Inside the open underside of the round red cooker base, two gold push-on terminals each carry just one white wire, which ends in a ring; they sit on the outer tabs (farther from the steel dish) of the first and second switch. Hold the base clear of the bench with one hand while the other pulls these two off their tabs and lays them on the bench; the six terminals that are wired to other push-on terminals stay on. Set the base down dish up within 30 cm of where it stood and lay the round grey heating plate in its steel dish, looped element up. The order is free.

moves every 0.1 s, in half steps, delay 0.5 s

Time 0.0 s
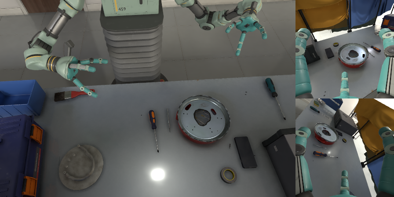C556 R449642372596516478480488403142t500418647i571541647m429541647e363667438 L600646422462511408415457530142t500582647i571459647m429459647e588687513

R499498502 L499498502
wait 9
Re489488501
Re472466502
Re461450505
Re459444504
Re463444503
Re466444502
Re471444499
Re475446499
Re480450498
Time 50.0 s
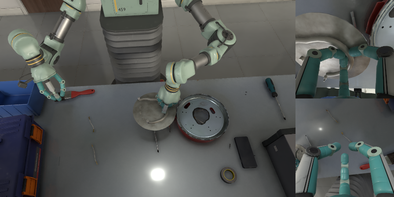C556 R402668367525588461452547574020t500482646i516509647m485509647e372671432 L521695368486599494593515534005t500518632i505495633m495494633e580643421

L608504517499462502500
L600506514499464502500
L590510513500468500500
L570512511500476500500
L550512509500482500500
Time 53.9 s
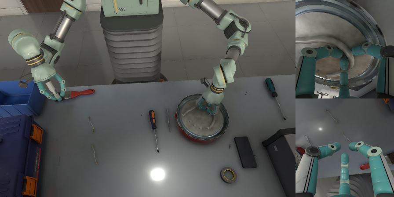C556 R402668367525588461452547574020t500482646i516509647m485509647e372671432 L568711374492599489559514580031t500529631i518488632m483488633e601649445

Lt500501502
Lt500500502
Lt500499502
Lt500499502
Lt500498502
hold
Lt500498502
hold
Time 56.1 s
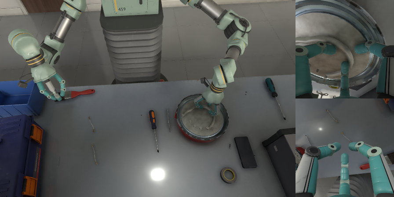C556 R402668367525588460452547574020t500482646i516509647m485509647e373671431 L568711374492599489559514580040t500530633i523487632m477487633e601649445

L495452515495504496500t500496498
L492444527492510491500t500495498
L486438544490516486500t500497499
L483434555486522483500
L479434567483526480500
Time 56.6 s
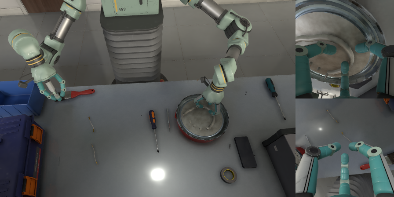C556 R402668367525588461452547574020t500482646i516509647m485509647e372671432 L568707374492599489559514580041t500531634i523487632m477487633e602647445

L476432572480528477500
L474430576480528477500
L476432576480528477500
L479438569483526480500
L482448559484522483500
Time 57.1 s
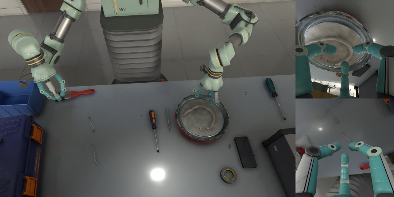C556 R402668367525588461452547574020t500482646i516509647m485509647e372671432 L566695381499598481569514571038t500527633i523487632m477487633e606642449

L486460544489516488500
L490472532492512491500
L495484517
L498492508499502497500
hold
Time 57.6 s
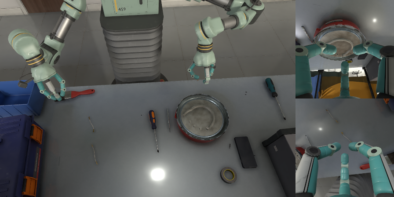C556 R402668367525588460452547574020t500482646i516509647m485509647e373671431 L560679398511592464585510551038t500527633i523487632m477487633e613632457

hold
hold
hold
L499498502
hold
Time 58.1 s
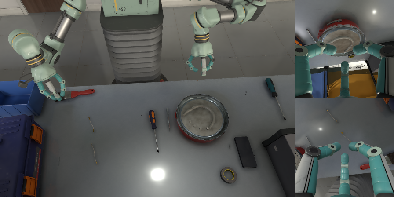C556 R402668367525588461452547574020t500482646i516509647m485509647e373671431 L559675402513591460588508546038t500527633i523487632m477487633e613630458

hold
hold
L499498502
hold
hold
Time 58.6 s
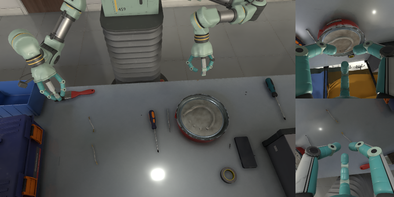C556 R402668367525588460452547574020t500482646i516509647m485509647e373671431 L559676402513591460588508547038t500527633i523487632m477487633e613630458

hold
hold
hold
hold
hold
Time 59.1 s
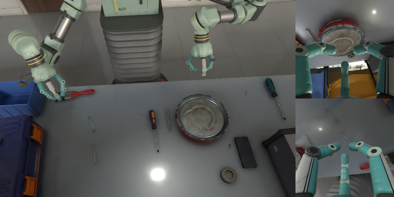C556 R402668367525588460452547574020t500482646i516509647m485509647e373671431 L559676402513591460588508547038t500527633i523487632m477487633e613630458

done
